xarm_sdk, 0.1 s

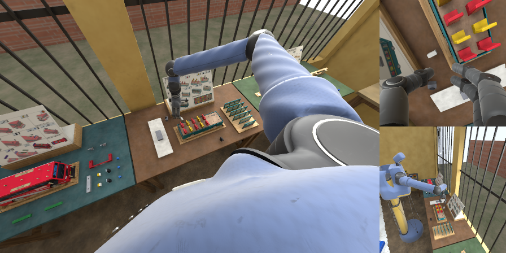R 719 -245 145, -4 2 -100, -84 55 5, 36, tips 0 -30 176, 15 29 178, -15 29 178. Base. Head -27 57. Camera 120 -40 918, 49 -25 -84, -46 -89 0
arm.set_servo_cartesian([719.3, -244.7, 144.9, 177.2, -0.3, -123.1])
arm.set_gripper_position(200)
arm.move_thumb(0.0, -29.8, 176.0)
arm.move_index(15.2, 28.6, 178.0)
arm.move_middle(-15.2, 28.5, 177.7)
base.move(0.0, 0.0, 0.0)
head.move(-27.4, 56.5)

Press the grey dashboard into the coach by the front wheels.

arm.set_servo_cartesian([739.3, -227.0, 135.3, 177.6, -0.2, -140.1])
arm.set_gripper_position(201)
arm.move_thumb(0.0, -29.9, 175.9)
arm.move_index(15.2, 28.7, 177.9)
arm.move_middle(-15.2, 28.6, 177.6)
